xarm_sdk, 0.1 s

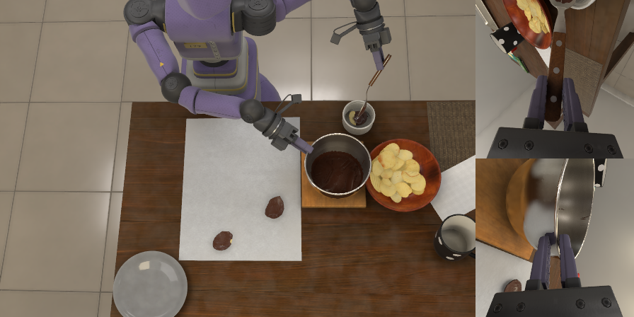R 445 295 121, 42 80 -43, 20 38 90, 10. L 229 488 187, 68 28 -68, -73 27 -62, 17. Camera 1113 272 1762, -36 -9 -93, -4 100 -8
right.set_servo_cartesian([445.2, 295.5, 121.2, 115.5, -0.1, 152.3])
right.set_gripper_position(129)
left.set_servo_cartesian([229.1, 488.1, 187.2, -137.5, 23.1, -90.5])
left.set_gripper_position(211)

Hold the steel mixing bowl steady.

right.set_servo_cartesian([445.3, 296.2, 117.9, 115.9, -0.1, 152.3])
right.set_gripper_position(115)
left.set_servo_cartesian([229.3, 488.2, 187.1, -137.5, 23.0, -90.5])
left.set_gripper_position(2)
